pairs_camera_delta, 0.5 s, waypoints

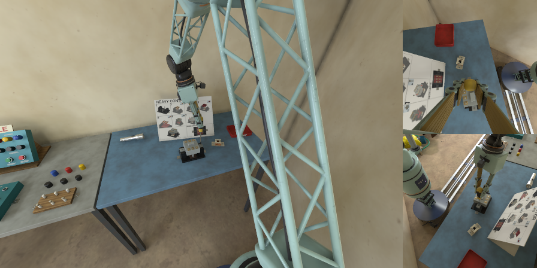R -10 -71 867, 27 74 62, 2 64 -77, 31. Base. Head -20 38. Camera 725, 0 -79 -61

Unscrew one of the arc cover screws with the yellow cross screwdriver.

position x=+1 y=+5 z=+3 rotation rx=+0.0 ry=+14.3 rz=+11.2 grip=-31 | base forward=+0 left=+0 turn_left=+0.0
